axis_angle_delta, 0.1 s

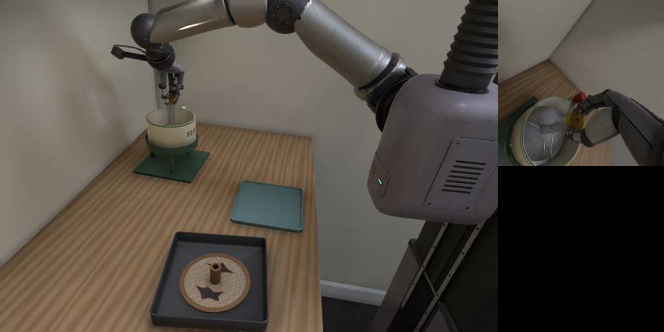R 587 -309 1064, 0 0 -100, -18 -98 0, 24, tips 11 20 104, 19 56 105, 6 56 106, -8 36 47. Base. Camera 329 474 1359, 4 -85 -52, -99 -9 7

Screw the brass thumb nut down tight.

position: 0.0 0.1 0.0; rotation: -0.02 0.04 -1.00 5.8; gripper: 0.9; thumb: 0.2 1.3 -0.3; index: -0.1 -0.5 -0.2; middle: 0.0 -0.5 -0.2; ring: 0.0 0.0 0.0
base: 0.0 0.0 0.0
